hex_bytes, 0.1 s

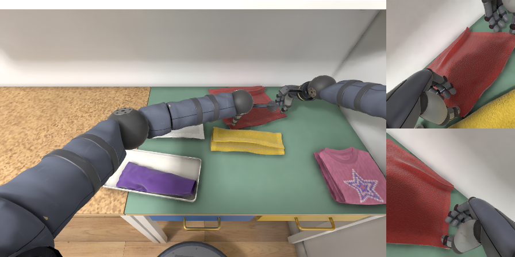R 369 563 557, -2 100 2, -4 -2 100, 26, tips 14 26 125, 22 67 126, 3 67 127, -13 67 122, -29 68 110. L 163 564 492, 2 100 2, -10 2 -99, 25, tips 14 -27 125, 22 -67 127, 4 -66 126, -13 -66 122, -28 -67 110. Base. Head 5 52. Camera 1402, 0 79 62, 100 0 0

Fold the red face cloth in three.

8077F38158128017EA9D080080080080080080080080080080081480280C8147FC7FF7FA8198018047C29C38008008008008008008007E58018008008008027EF7F9800800800800800
